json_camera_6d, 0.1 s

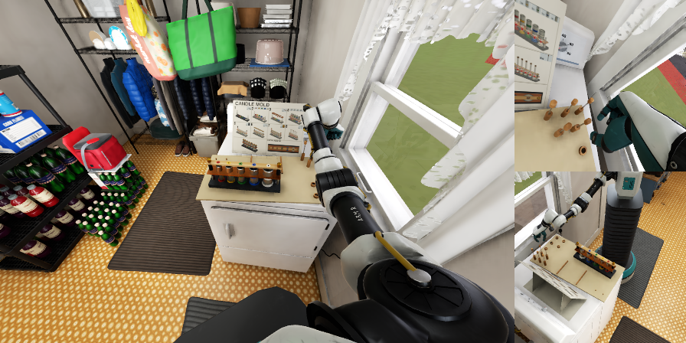R 323 -138 818, 0 73 69, 70 -49 52, 13, tips 15 27 124, 15 67 125, 7 43 74, -10 40 66, -22 39 60. Base. Head -26 43. Camera 1558, 0 -73 -69
{"arm": {"position": [0.323, -0.138, 0.818], "rotation": [-0.717, -0.480, 0.504, 0.697, -0.491, 0.523], "gripper": 0.013, "thumb": [0.015, 0.027, 0.124], "index": [0.015, 0.067, 0.125], "middle": [0.007, 0.043, 0.074], "ring": [-0.010, 0.040, 0.066], "little": [-0.022, 0.039, 0.060]}, "base": [0.000, 0.000, 0.000], "head": [-0.451, 0.752]}

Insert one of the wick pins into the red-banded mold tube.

{"arm": {"position": [0.323, -0.138, 0.818], "rotation": [-0.717, -0.482, 0.503, 0.697, -0.491, 0.523], "gripper": 0.013, "thumb": [0.015, 0.027, 0.124], "index": [0.015, 0.067, 0.125], "middle": [0.007, 0.043, 0.074], "ring": [-0.010, 0.040, 0.067], "little": [-0.021, 0.039, 0.060]}, "base": [-0.008, -0.014, 0.016], "head": [-0.451, 0.752]}
